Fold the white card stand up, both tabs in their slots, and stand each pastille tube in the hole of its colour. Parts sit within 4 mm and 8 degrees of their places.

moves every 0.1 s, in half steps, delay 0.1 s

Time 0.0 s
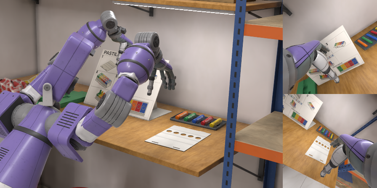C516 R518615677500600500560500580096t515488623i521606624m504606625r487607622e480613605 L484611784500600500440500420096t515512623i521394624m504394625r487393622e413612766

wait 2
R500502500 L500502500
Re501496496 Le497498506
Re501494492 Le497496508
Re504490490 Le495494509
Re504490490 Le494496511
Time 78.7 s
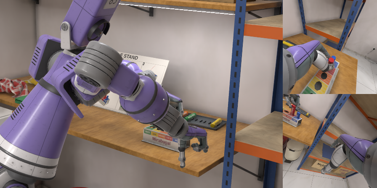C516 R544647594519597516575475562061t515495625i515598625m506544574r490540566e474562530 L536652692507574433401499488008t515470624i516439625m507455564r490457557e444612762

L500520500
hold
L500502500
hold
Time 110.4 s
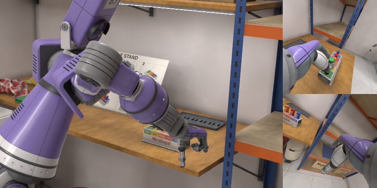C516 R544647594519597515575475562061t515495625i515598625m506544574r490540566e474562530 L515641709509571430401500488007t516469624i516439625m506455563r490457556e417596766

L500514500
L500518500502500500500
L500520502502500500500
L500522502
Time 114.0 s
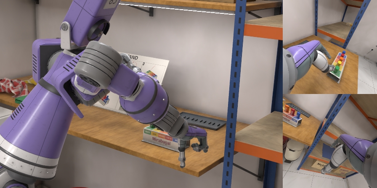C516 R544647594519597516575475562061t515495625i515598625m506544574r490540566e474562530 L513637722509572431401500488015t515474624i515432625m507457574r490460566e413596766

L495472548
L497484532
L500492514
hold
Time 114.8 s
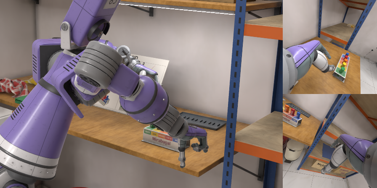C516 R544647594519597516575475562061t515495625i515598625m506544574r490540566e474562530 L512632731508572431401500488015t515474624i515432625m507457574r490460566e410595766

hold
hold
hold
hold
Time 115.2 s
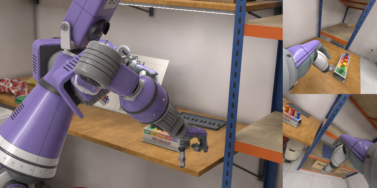C516 R544647594519597515575475562061t515495625i515598625m506544574r490540566e474562530 L512632731508572431401500488015t515474624i515432625m507457574r490460566e410595766

done
